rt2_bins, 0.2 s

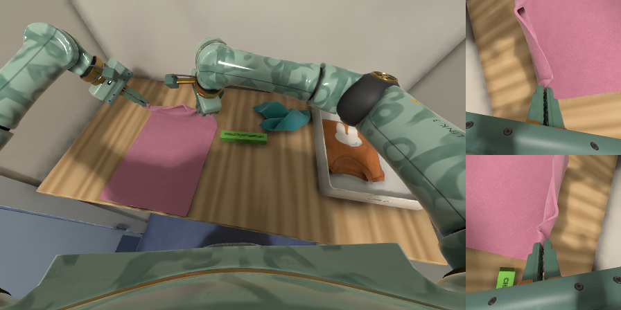R 559 90 105, 34 33 -88, 86 29 43, 5. L 595 281 104, 17 -43 -89, -68 60 -42, 3. Base. Camera 163 -2 485, 50 -2 -87, -3 -100 0

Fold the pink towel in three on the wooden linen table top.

0 116 131 120 128 128 128 248 115 131 120 128 128 128 249 128 128 128
